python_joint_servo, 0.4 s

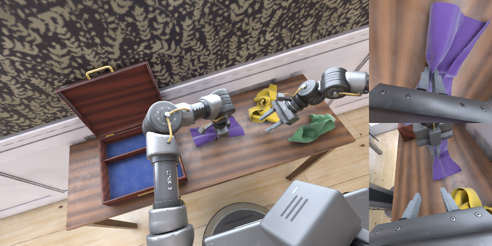R joints 97 56 -110 114 -36 20 65, 476 -194 84, 0 70 -71, 100 -1 0, 50. L joints 101 -4 -117 84 -63 14 88, 522 0 16, 1 0 -100, 100 -1 1, 9. Torso joints 608. Base. Camera 128 145 883, 51 -1 -86, -26 -95 -15
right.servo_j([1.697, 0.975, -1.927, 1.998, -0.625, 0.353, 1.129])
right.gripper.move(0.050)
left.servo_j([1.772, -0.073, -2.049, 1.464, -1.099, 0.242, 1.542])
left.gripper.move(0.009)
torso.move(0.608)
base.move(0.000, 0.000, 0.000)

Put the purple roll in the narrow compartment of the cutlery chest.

left.servo_j([1.778, -0.071, -2.044, 1.470, -1.104, 0.245, 1.546])
left.gripper.move(0.007)
